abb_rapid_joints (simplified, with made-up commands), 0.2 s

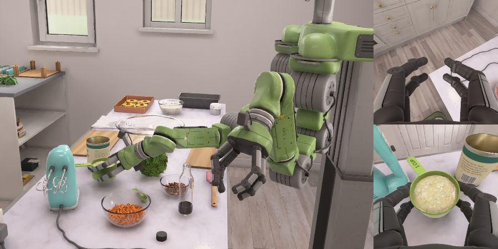R joints -42 35 25 39 110 77 -50, 713 138 969, 83 -17 -53, -20 -98 0, 78, tips 19 -49 147, 18 45 147, -18 44 147, -18 -47 146. L joints 60 -24 82 95 127 139 -143, 305 580 1154, 36 61 -71, 86 -50 0, 31, tips 18 24 147, 18 -23 147, -18 -24 147, -18 23 147. Torso joints 702. Base. Camera 328 1319 1519, 9 -95 -30, -99 -10 3
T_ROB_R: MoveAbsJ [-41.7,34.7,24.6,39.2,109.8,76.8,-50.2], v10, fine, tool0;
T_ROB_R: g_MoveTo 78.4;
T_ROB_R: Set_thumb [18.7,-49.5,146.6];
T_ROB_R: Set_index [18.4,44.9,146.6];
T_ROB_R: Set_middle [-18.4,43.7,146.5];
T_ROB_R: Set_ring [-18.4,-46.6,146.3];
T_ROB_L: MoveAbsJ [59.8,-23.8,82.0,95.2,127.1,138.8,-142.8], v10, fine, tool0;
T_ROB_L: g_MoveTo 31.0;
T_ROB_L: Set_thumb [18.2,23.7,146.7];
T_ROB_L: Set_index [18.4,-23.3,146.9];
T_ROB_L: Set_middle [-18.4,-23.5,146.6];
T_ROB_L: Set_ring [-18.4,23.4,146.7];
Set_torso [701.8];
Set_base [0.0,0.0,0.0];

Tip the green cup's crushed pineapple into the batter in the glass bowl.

T_ROB_R: MoveAbsJ [-42.1,34.8,29.0,40.1,108.0,83.5,-55.4], v300, fine, tool0;
T_ROB_R: g_MoveTo 63.4;
T_ROB_R: Set_thumb [18.7,-40.4,146.0];
T_ROB_R: Set_index [18.4,27.3,144.6];
T_ROB_R: Set_middle [-18.4,27.2,144.7];
T_ROB_R: Set_ring [-18.4,-28.0,144.4];
T_ROB_L: MoveAbsJ [59.8,-23.9,82.0,95.3,127.1,138.8,-142.8], v10, fine, tool0;
T_ROB_L: g_MoveTo 30.9;
T_ROB_L: Set_thumb [18.2,23.8,146.7];
T_ROB_L: Set_index [18.4,-22.9,147.3];
T_ROB_L: Set_middle [-18.4,-24.2,146.7];
T_ROB_L: Set_ring [-18.4,23.7,147.1];
Set_base [0.1,0.1,0.0];
